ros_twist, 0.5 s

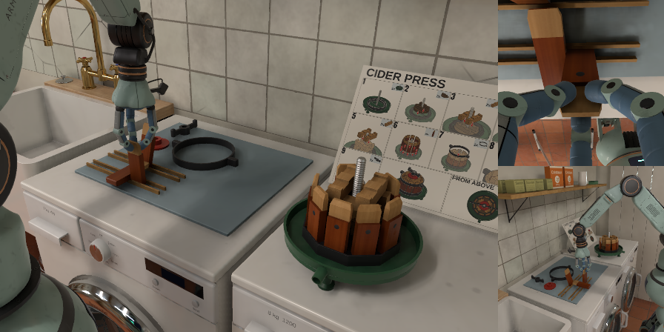R 436 206 114, -11 0 -99, -51 -86 6, 11, tips 0 -14 147, 12 6 147, -12 7 147. Base. Camera -161 -502 523, 74 49 -46, 55 -83 1

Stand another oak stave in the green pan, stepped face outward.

twist: {linear: {x: 0.006, y: -0.020, z: 0.048}, angular: {x: 0.00, y: 0.00, z: 0.07}}
gripper: {position: 0.000}
thumb: {thumb_x: 0.000, thumb_y: 0.003, thumb_z: -0.002}
index: {index_x: 0.000, index_y: 0.000, index_z: 0.000}
middle: {middle_x: 0.000, middle_y: 0.000, middle_z: 0.000}
cmd_vel: {linear: {x: 0.000, y: 0.000}, angular: {z: 0.000}}
